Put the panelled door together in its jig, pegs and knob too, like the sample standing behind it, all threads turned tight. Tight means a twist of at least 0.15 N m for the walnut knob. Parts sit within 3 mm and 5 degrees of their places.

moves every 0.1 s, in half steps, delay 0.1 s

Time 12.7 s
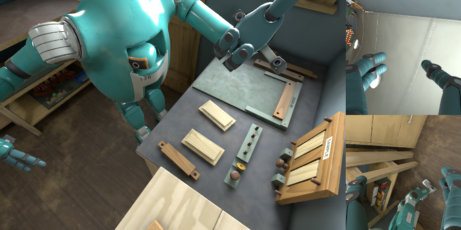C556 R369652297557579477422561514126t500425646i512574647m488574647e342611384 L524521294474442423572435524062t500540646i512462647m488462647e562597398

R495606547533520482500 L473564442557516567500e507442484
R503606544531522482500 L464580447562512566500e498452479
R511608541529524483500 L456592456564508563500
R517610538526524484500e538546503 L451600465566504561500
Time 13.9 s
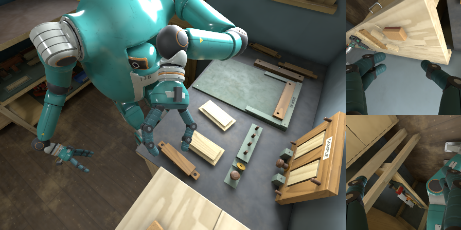C556 R382723322572568483470552580126t500425646i512574647m488574647e366637385 L497591290499563423588537529062t500540646i512461647m488461647e550583381

R522606537519524512500 L487584605565462498500e471478476
R515608539518522516500 L497576609562460489500e484442479
R508608541518522522500 L503574585550466487500e488434483
R499604542518522528500 L505580551536474490500e485454486
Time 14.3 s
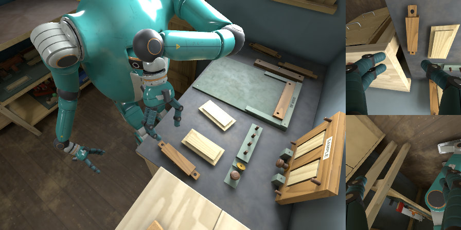C556 R386750332560578481482535592126t500425646i512574647m488574647e377645380 L494612315520591464574510567062t500540646i512461647m488461647e544574375

R486598542517520535500 L503586514524484495500e481492488
R474590536514516538500 L500584489511492497500
R464574530511512538500 L496582475
R461558521507510537500 L496578469
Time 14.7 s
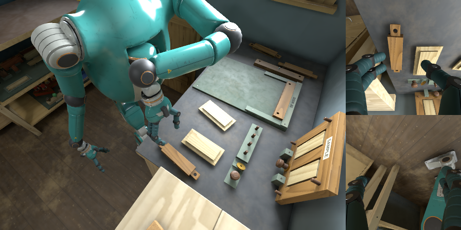C556 R381770341535592485487521597126t500425646i512574647m488574647e383649374 L495630315525594477568500573062t500540646i512461647m488461647e540577373

R468542514504506528500 L496562475
R478528509504504520500 L498544482
R487514505503502511500 L498522490
R496504502
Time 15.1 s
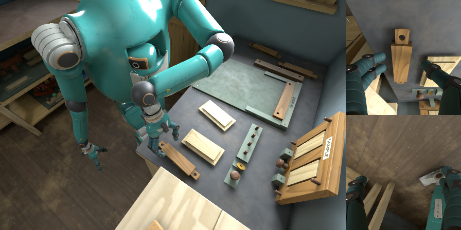C556 R375776343521597487488516598126t500425646i512574647m488574647e385650369 L494640311525594477568500573062t500540646i512461647m488461647e537582372

hold
hold
L499510499t500496500i500504500m500504500
L499520499t500495500i500505500m500505500
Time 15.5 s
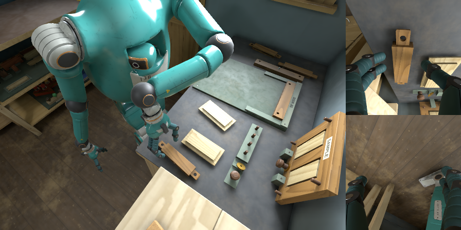C556 R375776343520597487487516598126t500425646i512574647m488574647e386650369 L494641311525594476568500573060t500539646i512462647m488462647e537583372

L499524499t500495500i500505500m500505500
L500522497t500495500i500505500m500505500
L499520499t500495500i500505500m500505500
L500516500t500495500i500505500m500505500
